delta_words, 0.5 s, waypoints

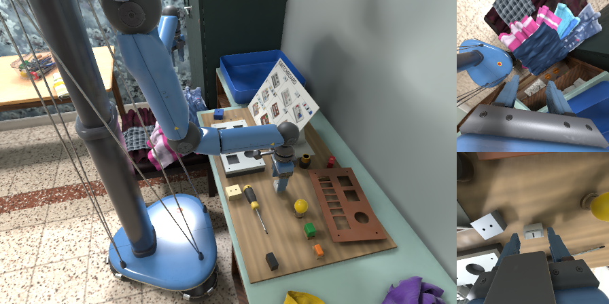R 183 825 704, 0 100 0, 17 0 -99, 57. L -254 699 1371, 0 100 0, 59 0 80, 55. Base. Camera 1681, 0 69 72, 100 0 0

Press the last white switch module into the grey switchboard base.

R down 17 near 1 tipaway 0 L right 0 B500500500
